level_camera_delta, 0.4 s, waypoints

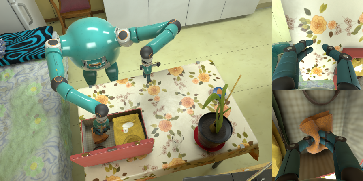R -279 1250 526, -19 98 -9, -97 -20 -16, 5, tips 0 -14 145, 12 8 146, -12 8 146. L 11 1145 838, 1 100 -2, 18 -2 -98, 24, tips 0 21 146, 12 -20 147, -12 -20 147. Base. Camera 1290, -4 84 55, 100 5 0

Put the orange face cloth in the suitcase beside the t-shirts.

R501505500500500499496t500525486i500483491m500483491 L500500500t500500500i500500500m500500500 B500500500
